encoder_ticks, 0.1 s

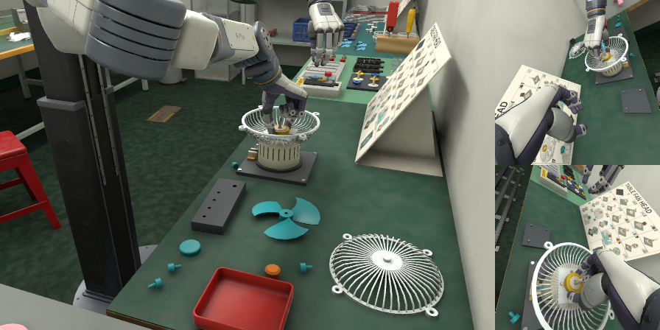R joints 80 35 -105 119 49 -46 40, 430 0 99, 1 -1 -100, 52 86 0, 21, tips 13 21 124, 14 70 125, 7 43 70, -10 40 63, -21 39 56. L joints 37 69 -36 117 91 -66 -24, 460 260 191, 0 -1 -100, -50 87 -1, 24, tips 15 -27 124, 24 -66 126, 7 -67 125, -10 -41 66, -21 -39 60. Torso joints 728. Base. Camera 628 -820 459, -28 83 -48, 95 32 0
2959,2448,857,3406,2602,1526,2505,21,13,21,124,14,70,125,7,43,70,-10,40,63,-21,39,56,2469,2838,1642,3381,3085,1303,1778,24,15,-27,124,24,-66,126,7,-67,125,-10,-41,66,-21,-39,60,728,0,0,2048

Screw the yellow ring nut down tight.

2941,2446,872,3416,2561,1489,2565,6,18,53,114,20,40,114,7,43,67,-10,40,60,-20,39,55,2469,2838,1642,3381,3085,1302,1778,25,15,-27,124,24,-66,125,7,-67,125,-10,-41,65,-21,-39,60,728,0,0,2048
